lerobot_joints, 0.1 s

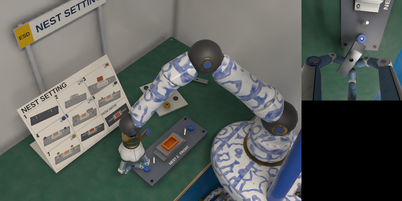R joints -31 44 19 102 -22 37 -93, 400 339 76, 1 2 -100, -90 43 -1, 25, tips 0 -27 133, 12 10 132, -16 11 131. Torso joints 584. Base. Camera -119 784 1214, 45 -48 -75, -73 -68 0
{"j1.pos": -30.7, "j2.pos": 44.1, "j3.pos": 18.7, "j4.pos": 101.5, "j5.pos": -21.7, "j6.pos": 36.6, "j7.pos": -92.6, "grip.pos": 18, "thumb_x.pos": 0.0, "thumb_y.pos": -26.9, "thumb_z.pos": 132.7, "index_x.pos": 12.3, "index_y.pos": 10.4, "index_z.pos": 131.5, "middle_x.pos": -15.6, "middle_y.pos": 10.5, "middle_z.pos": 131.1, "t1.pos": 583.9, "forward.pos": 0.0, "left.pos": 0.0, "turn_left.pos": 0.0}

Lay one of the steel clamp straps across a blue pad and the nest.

{"j1.pos": -26.9, "j2.pos": 40.8, "j3.pos": 21.0, "j4.pos": 108.4, "j5.pos": -24.7, "j6.pos": 34.5, "j7.pos": -100.4, "grip.pos": 7, "thumb_x.pos": 0.0, "thumb_y.pos": -16.0, "thumb_z.pos": 126.8, "index_x.pos": 12.2, "index_y.pos": 0.4, "index_z.pos": 127.7, "middle_x.pos": -16.1, "middle_y.pos": 4.3, "middle_z.pos": 129.4, "t1.pos": 583.9, "forward.pos": 0.1, "left.pos": -0.1, "turn_left.pos": 0.0}
